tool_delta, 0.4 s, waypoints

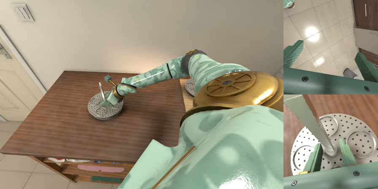R -203 548 484, -70 69 18, 24 0 97, 36. L -373 283 -64, -13 86 -50, -56 -48 -68, 110. Base. Head -53 46. Camera 610, 0 72 70, 100 0 0

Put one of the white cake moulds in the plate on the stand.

R453566423499470502500 L500500500 B500500500
